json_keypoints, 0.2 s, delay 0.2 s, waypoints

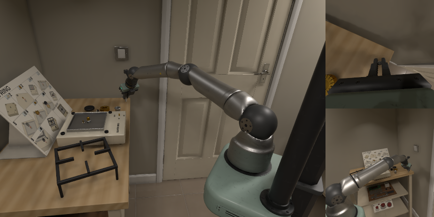R 833 -281 33, 50 -21 -84, -38 -93 0, 10. Base. Camera 25 686 582, 43 -78 -45, -87 -50 4
{"arm": {"points": [773.3, -255.9, 133.6, 839.1, -266.6, 32.7, 827.7, -294.5, 32.7]}, "base": [0.0, 0.0, 0.000]}

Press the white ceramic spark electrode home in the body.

{"arm": {"points": [772.2, -253.9, 139.4, 836.2, -269.4, 38.6, 828.6, -288.3, 38.7]}}
